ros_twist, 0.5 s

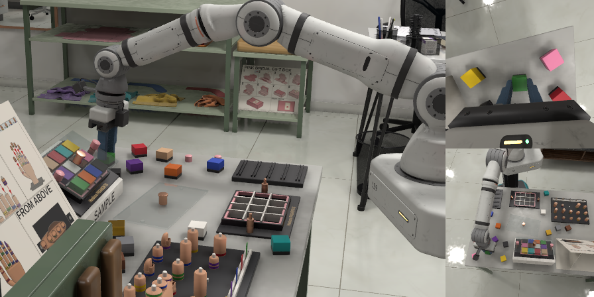R 727 -357 19, 9 -5 -99, -49 -87 0, 30. Camera 744 1344 606, -16 -93 -32, -99 16 3

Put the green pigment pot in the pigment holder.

twist: {linear: {x: -0.056, y: 0.070, z: 0.114}, angular: {x: 0.00, y: 0.00, z: -0.25}}
gripper: {position: 0.000}
